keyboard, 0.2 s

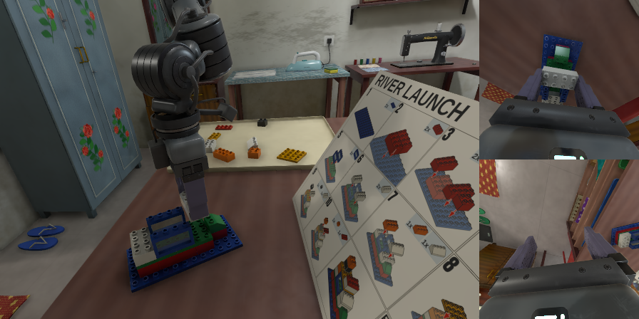R -483 139 383, 0 100 0, 94 0 35, 94. L -102 252 368, 0 100 0, 43 0 -90, 62. Base. Camera 351, -4 45 89, 100 9 0

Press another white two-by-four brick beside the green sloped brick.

L> f5 x11
